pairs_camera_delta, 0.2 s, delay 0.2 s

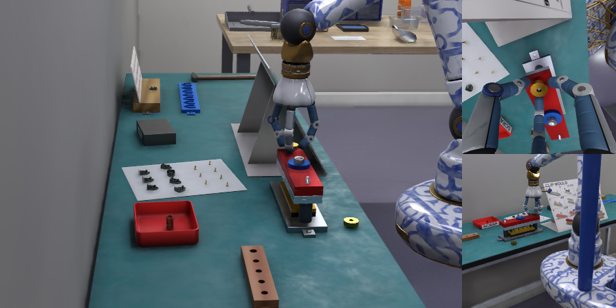R 131 -23 1590, -3 94 33, 73 25 -64, 34, tips 0 -25 147, 22 13 147, -22 13 147. Base. Camera 623, 2 -94 -34

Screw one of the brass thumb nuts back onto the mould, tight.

position x=+0 y=-1 z=+0 rotation rx=-0.1 ry=+4.8 rz=+1.7 grip=-6 thumb thumb_x=+0 thumb_y=+1 thumb_z=+0 index index_x=-2 index_y=-1 index_z=+0 middle middle_x=+1 middle_y=-1 middle_z=+0 | base forward=+0 left=+0 turn_left=+0.0
